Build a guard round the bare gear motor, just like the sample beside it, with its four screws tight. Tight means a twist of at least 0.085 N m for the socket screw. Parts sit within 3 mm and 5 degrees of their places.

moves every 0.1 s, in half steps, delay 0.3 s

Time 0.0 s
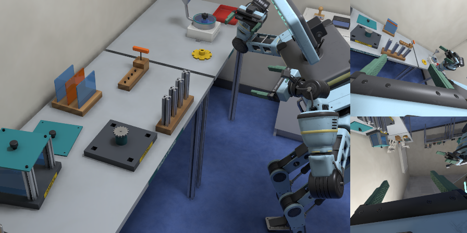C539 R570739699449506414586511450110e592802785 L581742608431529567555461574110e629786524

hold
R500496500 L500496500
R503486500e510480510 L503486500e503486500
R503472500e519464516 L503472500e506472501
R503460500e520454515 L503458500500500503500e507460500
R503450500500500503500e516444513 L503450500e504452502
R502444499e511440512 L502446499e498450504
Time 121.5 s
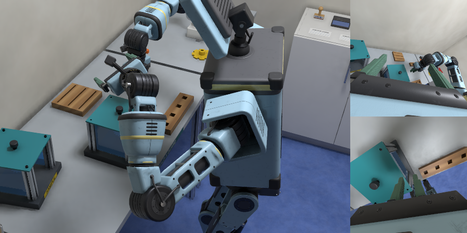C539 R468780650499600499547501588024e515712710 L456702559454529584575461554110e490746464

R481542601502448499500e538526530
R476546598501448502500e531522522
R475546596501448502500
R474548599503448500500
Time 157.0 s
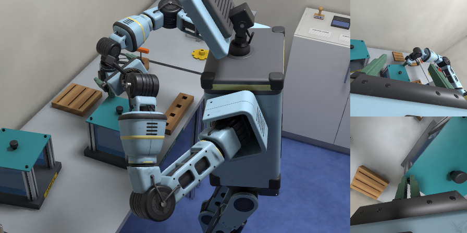C539 R442789642500600500542500409009e498722693 L456703559454530584573459555102e489746464

R498500501500608500500 L487540524516478430460
R498500501501610502500e499488496 L490544527520476425460
R500500500500610500500 L492548527519472423473
R500500500500608500500e499488496 L492548527516470422500
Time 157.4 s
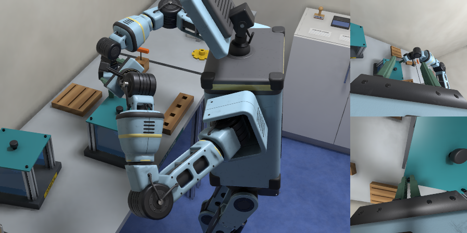C539 R442789642500600500487500401009e498721692 L454708562456537582551435556052e486746467

R498500501500610500500 L492546527515466424500
R498500501500610500500e499488496 L495546528512464423500
R500500500500610500500 L498548528510462424500
R500500500501608502500e499486496 L500548527507460427500
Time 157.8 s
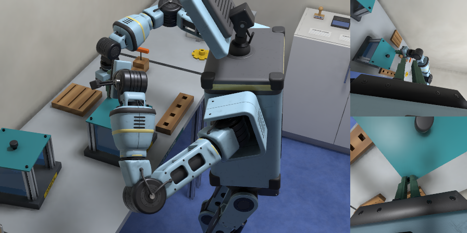C539 R442789642500600500419500442009e498719692 L452718568464549580494414550017e482747472

R500500500501608502500 L501546526505456428500
R500500500500610500500e500486493 L504548527504452429500
R500500500500610500500 L506548525500450431500
R500500500500610500500e500484493 L506548525499448432500
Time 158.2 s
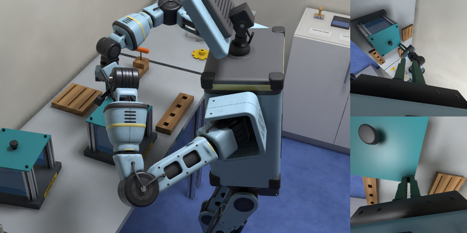C539 R442789642500600500402500519009e498716691 L451728574472561574436431534017e477747478

R501500502500610500500 L507548524497446436500
R501500502500610500500e501484494 L509548523495444437500
R500500500500608500500 L511546522493440441500
R500500500500608500500e500484490 L512546521490438444500
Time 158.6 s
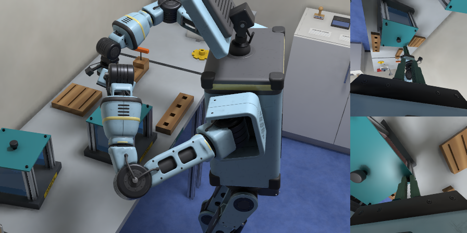C539 R442789642500600500447500585009e498713690 L452739580481573565404473502017e473747485

R500500500501610502500 L514546520486436446500
R500500500501612502500e500480490 L514546517486434449500
R500500500500608500500 L513544515485432454500
R500500500500608500500e499482488 L515542514483428458500
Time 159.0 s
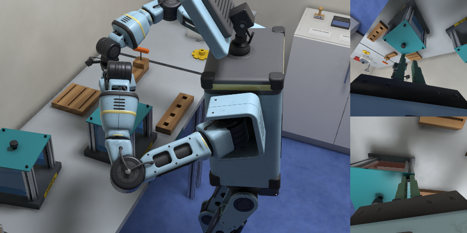C539 R442789642501600500525500597009e498710688 L455749584488584553410513459017e470747493

R500500500500610500500 L516540513481426462500
R500500500500610500500e502478486 L515540511480426465500e489482530
R500500500501608502500 L514540510479424471500e488472525
R500500500501604502500 L515538507477422475500e488464525
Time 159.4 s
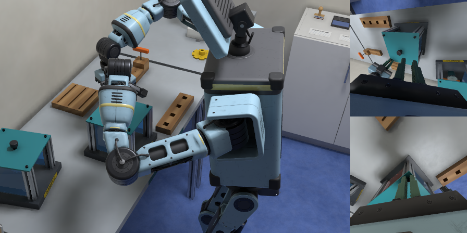C539 R442789642501600500588499548009e498706685 L458758588494592538451530418017e466747501

R500500500500586500500 L515538504476422480500e490466527
R500500500500560500515 L515534504477422485500e490468531
R498500501500512500508 L512536504478426489500e492466527
R500500500500464500500 L510538500480436492500e494470526
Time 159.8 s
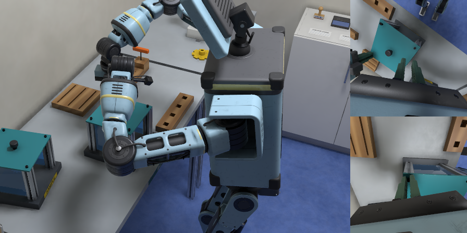C539 R442789642501600500596499472009e498702682 L461767589498598520509520402017e464740507

R500500500500426500500e501530526 L507540500485454496500e497490517
R500502500500402500500 L506542501492472499500
R498500501500392500500 L503532500497486500500
R500500500500390500500e501518512 L502522499
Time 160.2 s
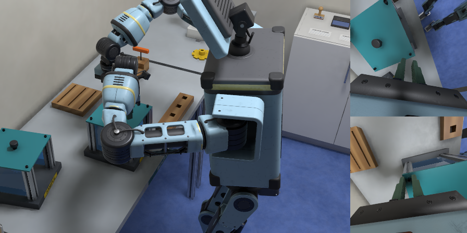C539 R442789642501600500597499474017e498704684 L463775590499600503557503418017e463735512

R502500499500388500500 L500512497500500500500
R502500499500390500500 L500504500
R500502500499390498500e499516508
R500502500499390498500
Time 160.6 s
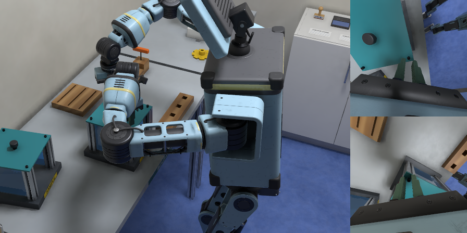C539 R442789642500600500586500551017e498709688 L464781590499600500565501424017e463738513

R500500500500390500500
R500498500500388500500e499512506
R500500500500390500500
R500500500500390500500
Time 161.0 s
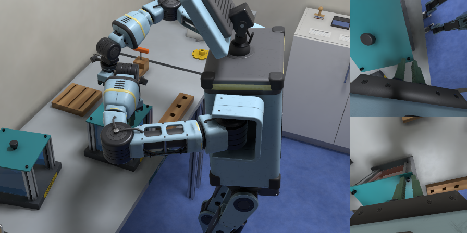C539 R442789642500600500511500599017e498713690 L464782590499600500564501424017e463738513

R500500500500388500500e500512503
R500500500500390500500
R499500498500390500500e500508503
R500504500500390500500
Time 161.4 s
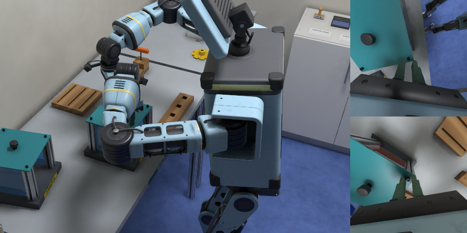C539 R442789642501600500442500582017e498716691 L464782590499600500564501423017e462738513

R500500500500390500500
R500498500500390500500e501506502
R500500500500390500500
R500500500500388500500
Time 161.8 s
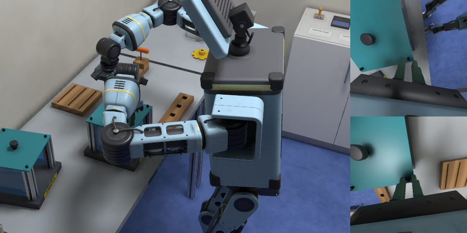C539 R442790642501600500401501513017e498719692 L464782590499600500564501423017e462738513

R500502500500390500500e500508503
R500500500500390500500
R500500500500388500500
R500500500500390500500e501506502
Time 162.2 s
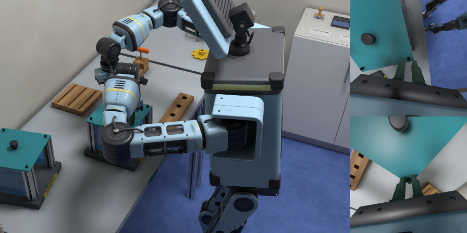C539 R442790642501600500423501436017e498721692 L464782590499600500564501423017e463738513

R500500500500390500500
R500498500500394500500
R500502500500414500500e501506502
R500502500500436500500
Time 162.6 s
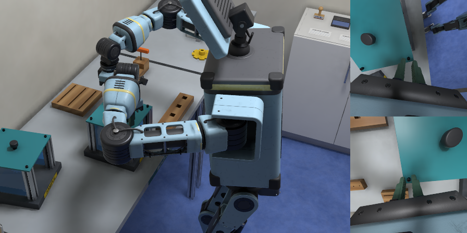C539 R442789642500600500505500400017e498722693 L464781590499600500564501423017e463738513

R500500500500464500500
hold
hold
hold
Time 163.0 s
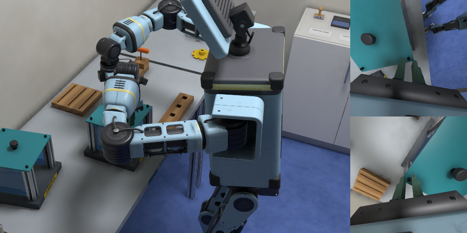C539 R442789642500600501550500413017e498724693 L464781590499600500564501423017e463738513

L500502500
L500508500
L500516500
L500520500
L499522498
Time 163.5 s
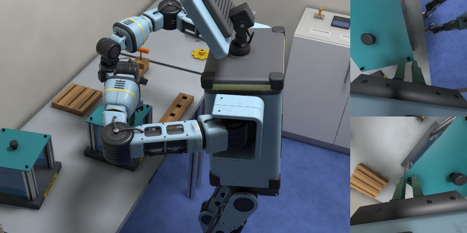C539 R442790642500600500552500414017e498724693 L464782590499600500564501423017e463738513

L499522498
L500516500
R500500500500504500483 L498510501500504500483
R500500500500522500500 L498506501500522500500
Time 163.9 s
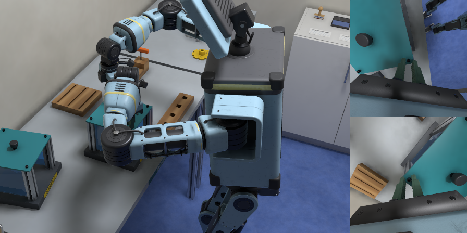C539 R442790642500600500551500414017e498724693 L464786590499600500564501423017e463741512

R500500500500546500500 L500504500500546500500
R500500500500576500500e500490500 L500502500500576500500
R500500500500600500500 L500502500500598500500
R500500500500608500500 L500502500500608500500e500492500
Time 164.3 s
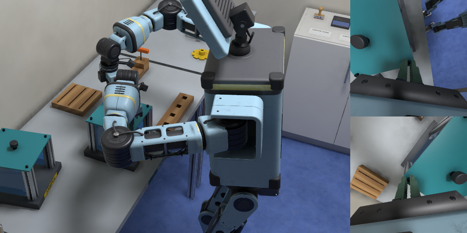C539 R442790642500600500536500407009e498724693 L464788590499600500551501414008e463742512

R498500501500610500500 L500502500501610502500
R498500501500610500500e500488497 L500502500501610502500
R500500500501610502500 L500502500498610501500
R500500500501610502500e500488497 L498502501498610501500
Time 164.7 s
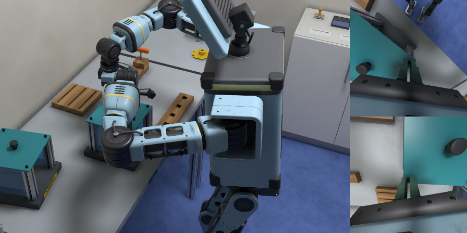C539 R442790642501600500470501404009e498722692 L464788590500600500487500401008e463740512

R498500501500610500500 L498502501500610500500
R498500501500610500500e500488497 L500502500500610500500
R500500500500610500500 L500502500500608500500e499492498
R500500500501612502500 L500502500501610502500
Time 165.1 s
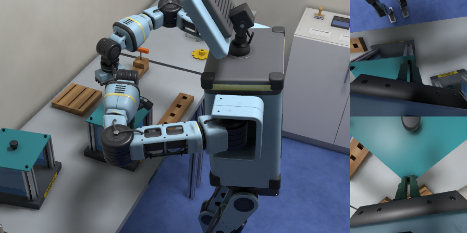C539 R442790642500600500410501457009e498720692 L464788590499600500418499442008e463740512

R500500500501612502500 L500502500501610502500
R498500501500610500500e499486496 L501502502500608500500
R498500501500610500500 L501502502498608501500
R501500502500610500500e501484494 L500502500500610500500e498492501
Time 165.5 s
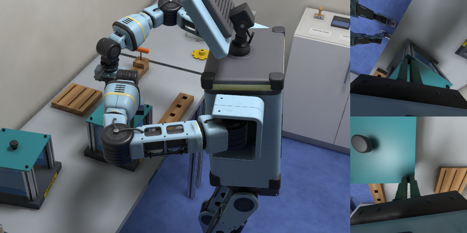C539 R442790642500600500407500537009e498718691 L464788590499600500402499520008e463739512

R501500502500610500500 L500502500500610500500
R498500501500610500500 L500502500501610502500
R500500500500610500500e500484493 L501502502501610502500
R500500500501612502500 L500502500500610500500
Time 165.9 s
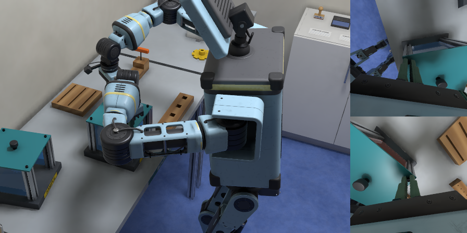C539 R442790642501600500464500593009e498715690 L464788590500600500447500585008e463737512

R500500500501612502500 L500502500500610500500
R500500500500610500500e500482490 L500502500501610502500e500494500
R500500500500610500500 L501502502501610502500
R501500502500610500500 L500502500500610500500
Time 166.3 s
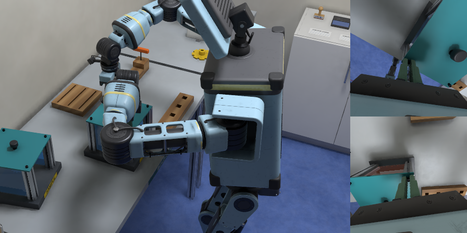C539 R442790642500600500553500585009e498712689 L464788590500600500535500594008e463737512

R500500503500610500500e501480487 L500502500500606500500
R498500501500612500500 L501502502500588500500
R500500500500608500500 L500502500500560500514
R500500500500588500500e499484488 L498502501500512500509
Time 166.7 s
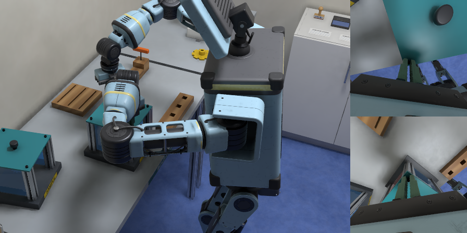C539 R442790642500600500596500529009e498708687 L464788590500600500588500548008e463737512

R498500501501558502514 L498502501500464500500
R500500500501512502509 L501500502500424500500
R500500500500464500500 L500498500500400500500e500496500
R500500500499424498500 L500500500500390500500
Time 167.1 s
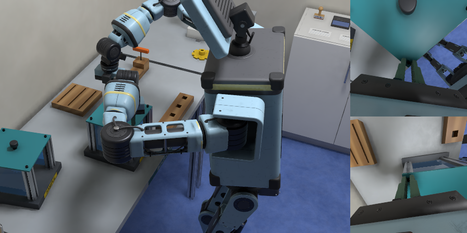C539 R442790642500600500590500457009e498704684 L464789590500600500596500528017e463737512

R501500502502400499500e498518511 L500500500500386500500
R500502500500390500500 L500500500500388500500
R500500500500388500500e500518510 L500500500500388500500
R500500500500388500500 L500500500500388500500
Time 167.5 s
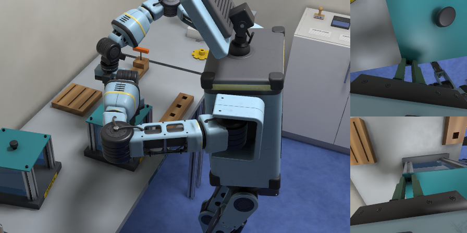C539 R442790642501600500600499502018e498707686 L464789590500600500549500587017e463737512

R500500500500388500500e500516507 L500500500500388500500e500498500
R500504500500388500500 L500502500499388498500
R500500500500388500500e499514506 L500500500500388500500
R500500500502388499500 L500500500500388500500
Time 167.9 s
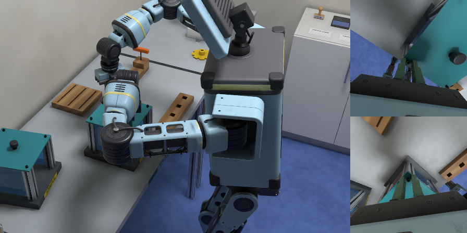C539 R442790642500600500565500576018e498711688 L464789590499600500468500595017e463738512

R500500500502388499500 L500500500502388499500
R500502500499388498500e499514506 L500502500502388499500
R500500500499388498500 L500500500500388500500
R500500500500388500500 L500500500499388498500e498498501
